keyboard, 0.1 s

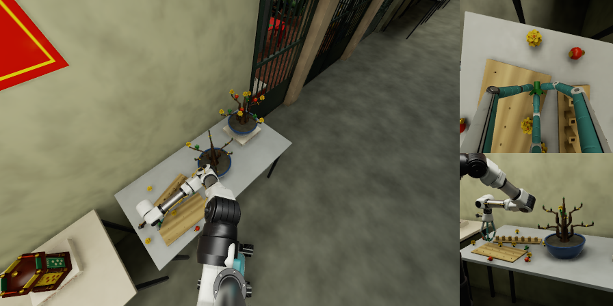R -470 1200 193, -8 99 -9, -43 5 90, 19, tips 0 -14 198, 15 9 199, -14 8 200. Base. Head -83 58. Camera 1254, 0 85 53, 100 0 0

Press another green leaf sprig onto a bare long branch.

> a16 r8 w15 i4 q4 j2 x15
